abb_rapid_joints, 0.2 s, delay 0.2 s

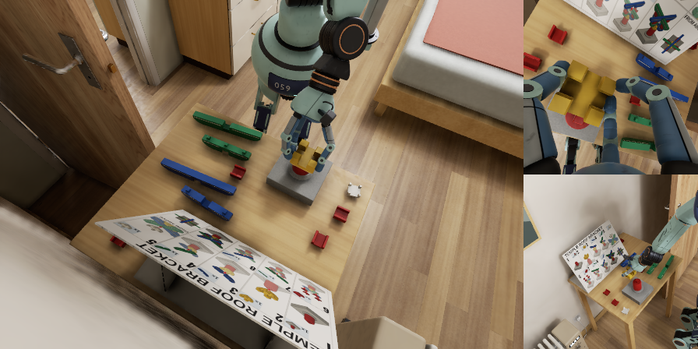R joints -19 7 134 82 -22 35, 446 70 176, 59 -15 -79, -26 -96 -1, 46, tips 0 -63 148, 14 7 146, -14 7 145. Torso joints 242. Camera 822 60 709, -49 -8 -87, -24 97 5
MoveAbsJ [-18.9,7.2,133.6,82.3,-22.2,35.0], vmax, fine, tool0;
g_MoveTo 46.2;
Set_thumb [0.0,-62.9,147.6];
Set_index [13.6,6.8,145.6];
Set_middle [-13.5,6.9,145.4];
Set_torso [241.8];

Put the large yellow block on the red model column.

MoveAbsJ [-20.6,5.7,138.8,75.7,-23.9,43.6], vmax, fine, tool0;
g_MoveTo 31.5;
Set_thumb [0.0,-53.3,148.0];
Set_index [13.4,0.1,143.8];
Set_middle [-12.6,1.0,143.6];
